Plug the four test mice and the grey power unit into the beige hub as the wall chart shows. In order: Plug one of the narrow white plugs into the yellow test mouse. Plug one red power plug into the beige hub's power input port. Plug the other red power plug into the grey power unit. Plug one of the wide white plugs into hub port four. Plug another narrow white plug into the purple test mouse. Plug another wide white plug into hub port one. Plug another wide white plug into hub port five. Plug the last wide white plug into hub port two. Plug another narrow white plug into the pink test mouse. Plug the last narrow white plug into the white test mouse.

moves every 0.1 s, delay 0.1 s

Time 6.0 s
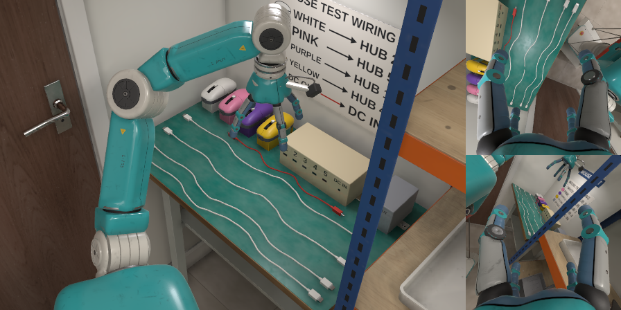C543 R551692326482515597598510517126t500427623i572500623m500572623r428500623e559747240 L518671452499600500537500407126t500573623i573500623m500427623r427500623e453652453

R499499500 L498498500 B510476502
hold
R498498500 L496498499
hold
hold
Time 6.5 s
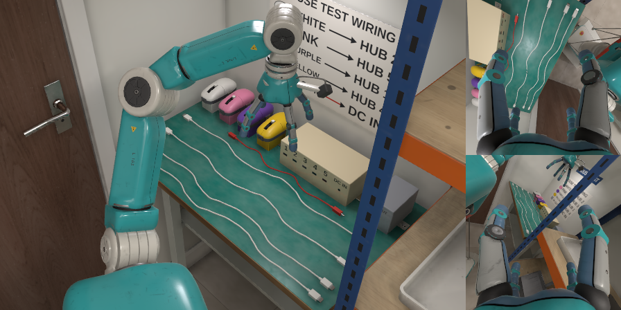C543 R553692327483515597598509516126t500427623i572500623m500572623r428500623e560747239 L521670452499600500537500407126t500573623i573500623m500427623r427500623e458652455

L500499500
hold
hold
hold
R499498500 L499498500 B500500500
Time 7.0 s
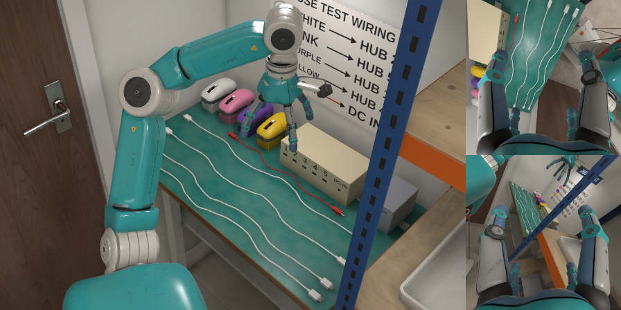C543 R553692327483515597598509516126t500427623i572500623m500572623r428500623e560747239 L521671452499600500537500407126t500573623i573500623m500427623r427500623e458652455

R498493499e497493496 L498493499e498494499
R496485498e494484492 L495485497e497487497
R499480499e493477492 L498479499500500499500e497481497
R500476500500500500500e494473493 L500476501e500479497
R498472500e496470495 L498471500e501478496
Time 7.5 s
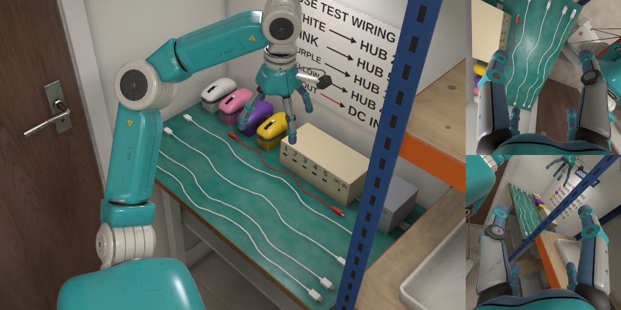C543 R552685326483515597598509515126t500427623i572500623m500572623r428500623e557740237 L520664452500600500536500407126t500573623i573500623m500427623r427500623e457647454

R498475500e496474497 L498475499e501479497
R500479500e496478497 L499479500e500480498
R500480500e496479498 L500480500e500481498
R499479499e496479498 L500479500e501481498
R499479499e496479498 L500479500e500480499
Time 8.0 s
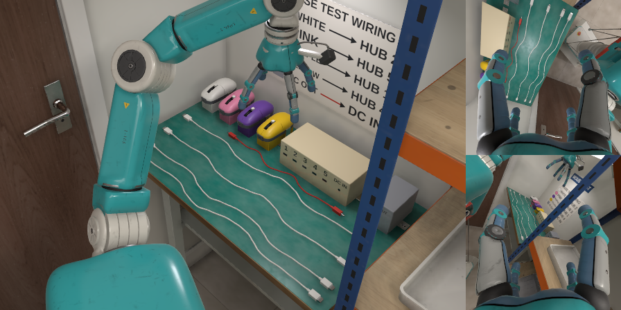C543 R552673327483515597598509516126t500427623i572500623m500572623r428500623e556726235 L520651452500600500537500407126t500573623i573500623m500427623r427500623e458636452

R500479500e496478498 L500479500e500479499
R500478500e496478498 L500478500e500479498
R500479500e496478498 L500479500e500480498
R500481500e496480498 L500481500e500481499
R500484500e495483497 L500485500e499482501
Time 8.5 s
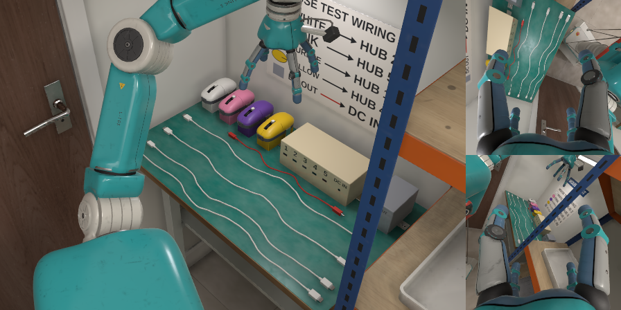C543 R553662327483515597598509516126t500427623i572500623m500572623r428500623e554714234 L520640452500600500537500407126t500573623i573500623m500427623r427500623e458625451

R500490500e495489497 L500491500e498486502
L500496500500500500500
hold
hold
R499498500
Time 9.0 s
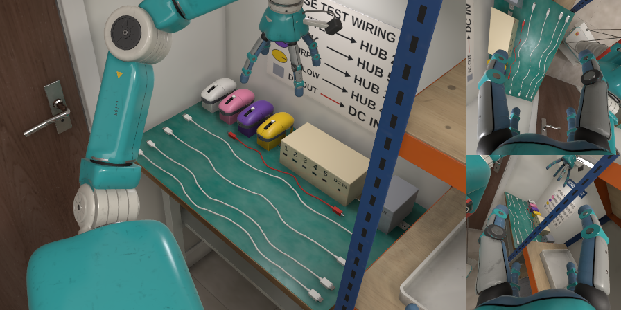C543 R553659327483515597598509516126t500427623i572500623m500572623r428500623e552709233 L521638452500600500537500407126t500573623i573500623m500427623r427500623e458619451

L498498499500500500500
hold
hold
hold
hold
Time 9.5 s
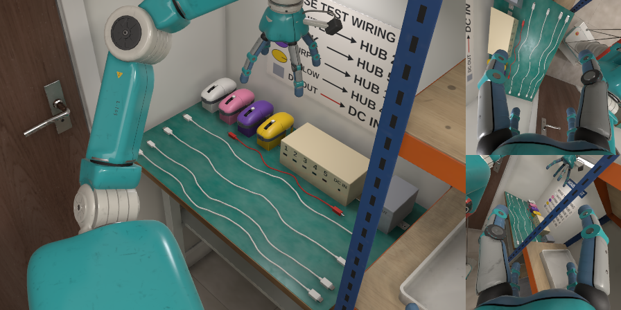C543 R553659327483515597598509516126t500427623i572500623m500572623r428500623e552709233 L521638452499600500537500407126t500573623i573500623m500427623r427500623e458619451

hold
hold
L499508503501496499500t500492500i492500500m500508500r508500500
L499519507502492497500t500488500i488500500m500512500r512500500
L499529510502489495500t500489500i489500500m500511500r511500500e483513523
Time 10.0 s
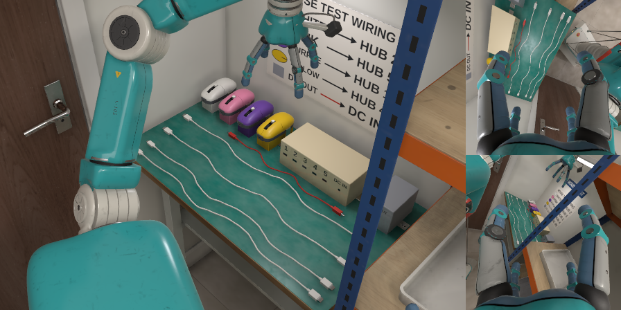C543 R553659327483515597598509516126t500427623i572500623m500572623r428500623e552709233 L521641453500600501540501409122t500568624i568500624m500432624r432500624e457619452

L499535512502486494500t500492500i489500500m500511500r511500500e483519528
L500539513503484493500t500494500i489500500m500511500r511500500e483521528
L500539513503484493500t500495500i489500500m500511500r511500500e484523526
L499539512502484492500t500495500i489500500m500511500r511500500
L499540513501484492500t500493500i489500500m500511500r511500500e484523521
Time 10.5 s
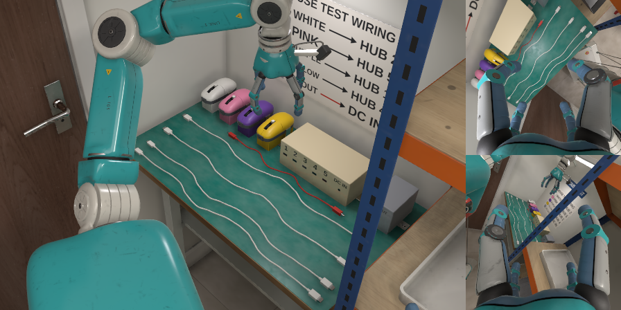C543 R553659327483515597598509516126t500427623i572500623m500572623r428500623e552709233 L521661460511599508564499423092t500555624i550500624m500450624r450500624e448629465

L499540513501485492500t500492500i489500500m500511500r511500500e486524520
L499540513501485492500t500492500i488500500m500512500r512500500
L499539513501484492500t500492500i488500500m500512500r512500500
L499539513500484491500t500491500i487500500m500513500r513500500
L499540513500485491500t500489499i489500499m500511499r511500499
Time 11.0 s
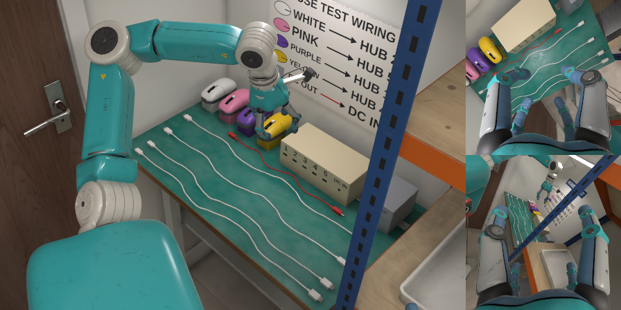C543 R553659327483515597598509516126t500427623i572500623m500572623r428500623e552709233 L521684467523596515583489445063t500543624i534500624m500466624r466500624e440641475

L499540513499485491500t500488499i494500499m500506499r506500499
L499539512499486491500t500488500i496500500m500504500r504500500
L499536512499487491500t500496499i494500498m500506498r506500498
L499528510499489493500t500485494i475500488m500525488r525500488
L500520506499492495500t500496500i498500500m500502500r502500500
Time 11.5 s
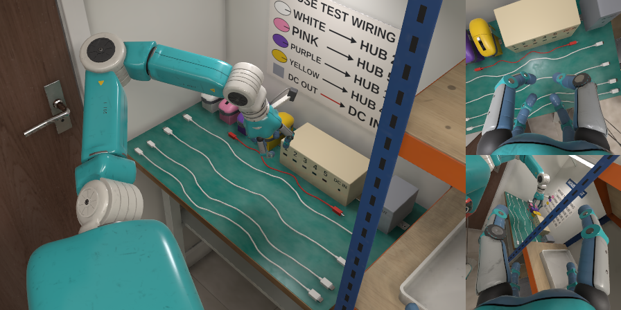C543 R553659327483515597598509516126t500427623i572500623m500572623r428500623e552709233 L522705474534592521591474469036t500528622i522500622m500478622r478500622e434651480

L500510503t500486495i484500492m500516492r516500492
L499502501500499499500t500503503i512500505m500488505r488500505
hold
hold
hold
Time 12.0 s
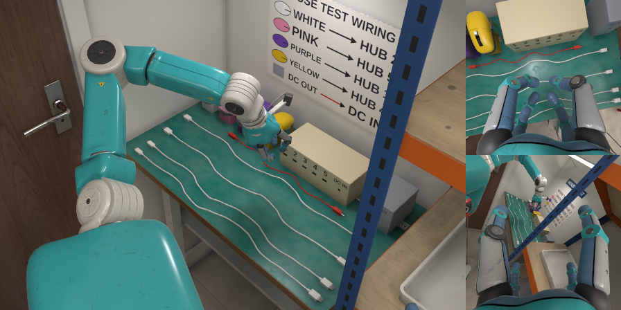C543 R553659327483515597598509516126t500427623i572500623m500572623r428500623e552709233 L522709476536591522592470474029t500523623i520500622m500480622r480500622e433653481

Lr497500501
L499498500
L499497500
hold
hold
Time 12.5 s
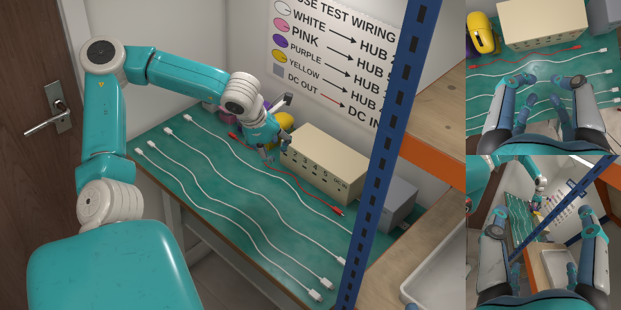C543 R553659327483515597598509516126t500427623i572500623m500572623r428500623e552709233 L522709476536591522592470474034t500524623i523500623m500477623r476500623e432653481

hold
L505502495501504501500
L511505489503509502500
L517508484504513503500
L520510482504515504500
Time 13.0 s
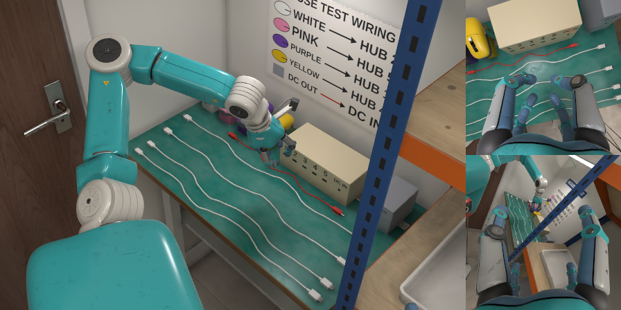C543 R553659327483515597598509516126t500427623i572500623m500572623r428500623e552709233 L525710473536591522590473465034t500524623i523500623m500477623r476500623e436652480

L522511481504516504500
L523511480504517504500
L523511480503518504500
L524511482503518504500
L524511482503518503500e531496491
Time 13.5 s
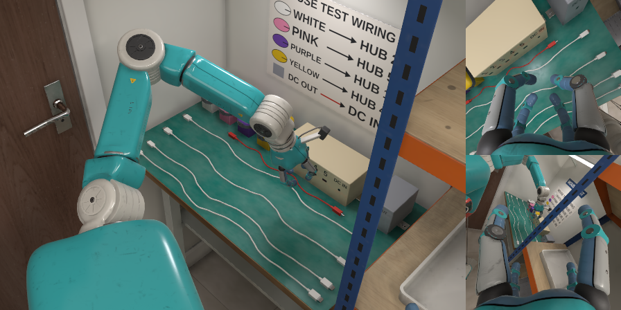C543 R553659327483515597598509515126t500427623i572500623m500572623r428500623e552709233 L537717462534592517576483437034t500524623i523500623m500477623r476500623e452647478

L525511482503518503500
L526511483502518503500
L527511485501518503500
L527511487500518503500
L528511487500518503500
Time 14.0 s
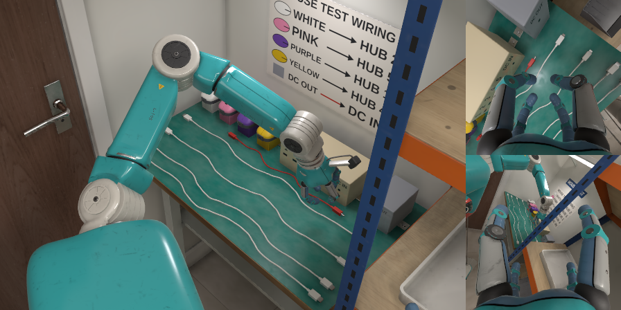C543 R553659327483515597598509515126t500427623i572500623m500572623r428500623e552709233 L552724453532594509551490414034t500524623i523500623m500477623r476500623e470648473

L527513489499518503500
L525516490498517503500
L522519492497517503500
L520520493497517503500
L517522495496517504500
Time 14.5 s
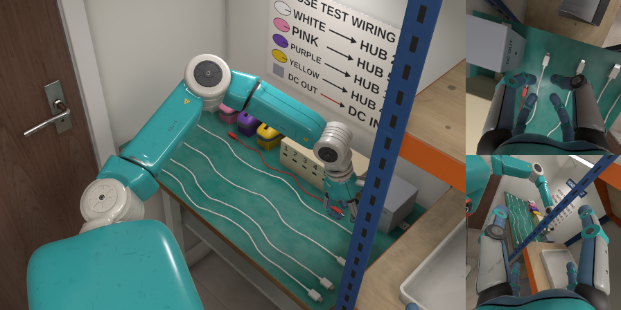C543 R553659327483515597598509515126t500427623i572500623m500572623r428500623e552709233 L566734448527596495521489403034t500524623i523500623m500477623r476500623e485657470

L513524497495516504500
L509521499495512503500
L505515499496508502500
L502507499498504501500
hold
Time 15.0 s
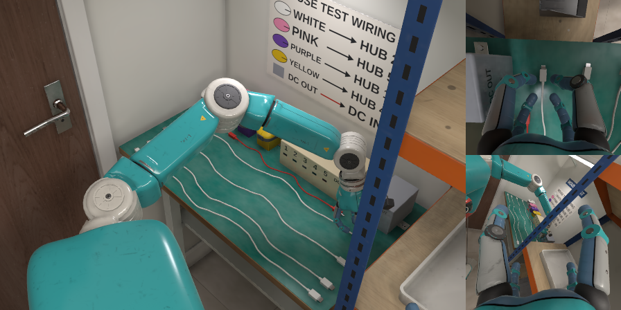C543 R553659327483515597598509515126t500427623i572500623m500572623r428500623e552709233 L572745446518597482499482402034t500524623i523500623m500477623r476500623e494670468

hold
L500505499503501502500
L502511498505502504500
L502513497504502503500
L501510498502501502500
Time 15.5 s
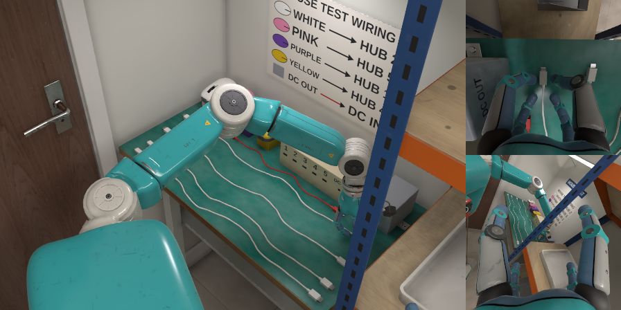C543 R553659327483515597598509516126t500427623i572500623m500572623r428500623e552709233 L573748446514598486497486401034t500524623i523500623m500477623r476500623e497672466

L499505499
hold
hold
hold
L499500500t500495500i496500500m500504500r504500500
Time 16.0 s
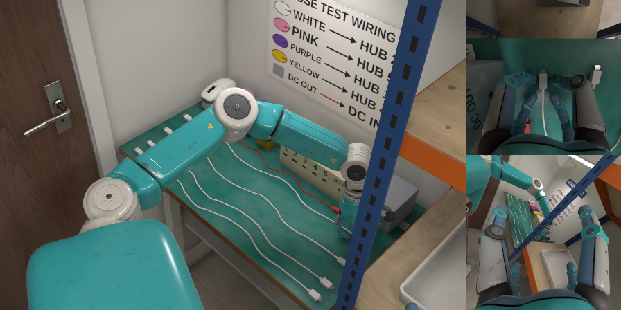C543 R553659327483515597598509516126t500427623i572500623m500572623r428500623e552709233 L573750445513598487497487401034t500524623i523500623m500477623r477500623e498674464

hold
Lt500495500i496500500m500504500
L500500500t500495500i496500500m500504500r504500500
Lt500495500i496500500m500504500
Lt500495500i496500501m500504501r504500501
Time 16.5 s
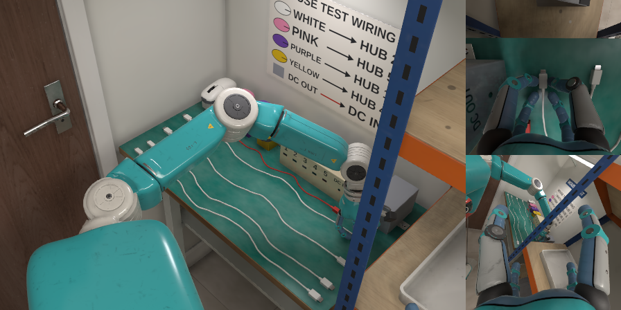C543 R553659327483515597598509516126t500427623i572500623m500572623r428500623e552709233 L573751446513598487497487401022t500517623i519500623m500482623r481500623e498674464

Lt500495500i496500500m500504500
Lt500499500m500504500r504500500
L499501500i500500499m500505500r505500500
L499501500t500501499m500505500r505500500
Lm500505500r505500500
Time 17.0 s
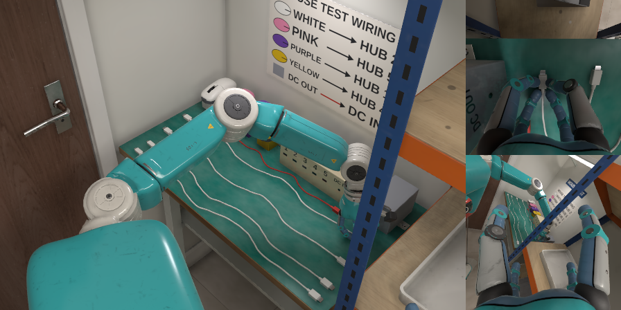C543 R553659327483515597598509516126t500427623i572500623m500572623r428500623e552709233 L573751445513598487497487401013t500514624i516500623m500487623r487500623e498674464

Lm500500499r505500500
Lm500499500r505500500
Lt500494497i492500496m500509495r509500495
hold
Li492500497
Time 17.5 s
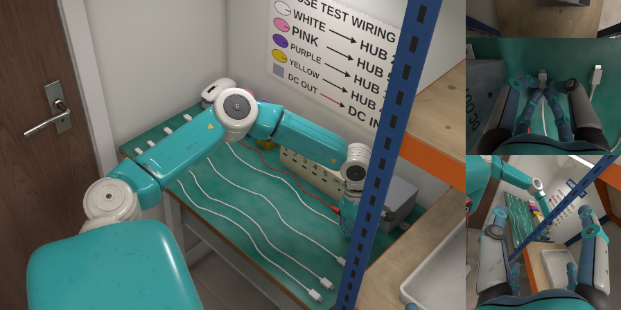C543 R553659327483515597598509516126t500427623i572500623m500572623r428500623e552709233 L573751446513598487497487401009t500513622i516500622m500490622r492500623e498674464

hold
hold
L499492499500499499500m500507497e499491499
L499481498501498498500t500496498i492500496m500508496r507500496e496484500
L498465497503495496500t500495498i491500495m500510495r508500495
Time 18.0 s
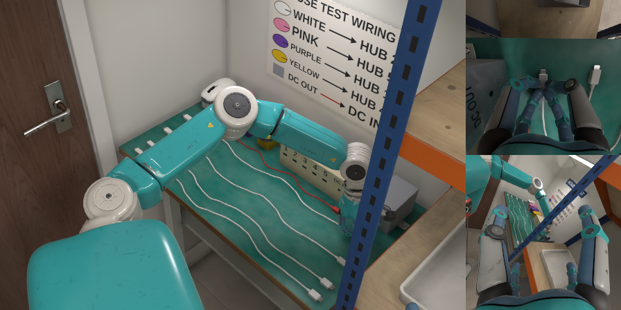C543 R553659327483515597598509516126t500427623i572500623m500572623r428500623e552709233 L573749445514598487498487401007t500512622i515500622m500491622r492500622e498673464

L495456495505491494500i490500495m500511495r510500495
L493452494506488491500t500493497i488500494m500512494r511500494
L491453494506487490500t500492496i487500493m500513492r513500492
L488457496505486490500t500491495i485500492m500515491r514500491
L484462499504485490500t500490494i484500491m500516490r515500490
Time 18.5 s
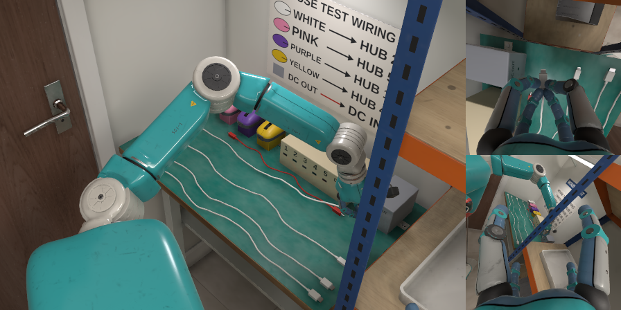C543 R553659327483515597598509516126t500427623i572500623m500572623r428500623e552709233 L570726443529596501516496401007t500512622i515500622m500492622r492500622e490655465

L475471505502484492500t500489494i483500490m500517489r516500489e471473503
L467481511500483494500i482500490m500518489r518500489
L460493517498483497500t500488493i481500489m500519487r519500487
L455503521497483499500t500487492i479500488m500520486r520500486
L454508525497482500500t500486492i478500487m500521485r521500485
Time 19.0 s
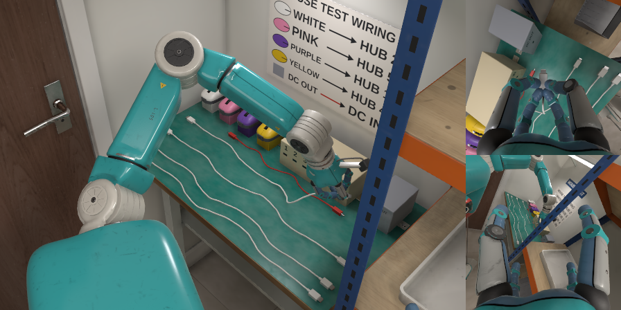C543 R553659327483515597598509516126t500427623i572500623m500572623r428500623e552709233 L553716449538592513545494411006t500512622i515500622m500492622r493500622e473643469

L455509528497482501500t500485491i477500486m500522484r522500484
L458509531497483501500t500484490i476500485m500524483r523500483
L460510533498483501500i475500484m500525482r524500482
L462510536499482500500t500483489i474500483m500525481r525500481
L463510538499482500500t500482489i473500482m500526480r526500480
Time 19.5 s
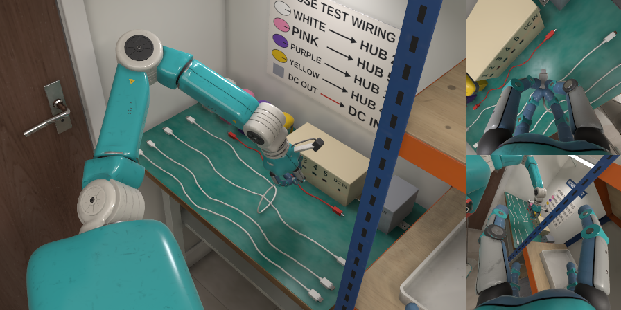C543 R553659327483515597598509516126t500427623i572500623m500572623r428500623e552709233 L530722465532593520572490431006t500512622i514500622m500492622r493500622e451648478

L465510538499482500500t500481488i472500481m500527479r527500479e461524511
L466510539499482499500t500480487i471500479m500528477r528500477e463523507
L466510540499482499500t500479486i470500478m500529476r528500476
L467510539499483499500i469500477m500530475r529500475
L470512539498483498500t500478485i468500476m500531474r530500474
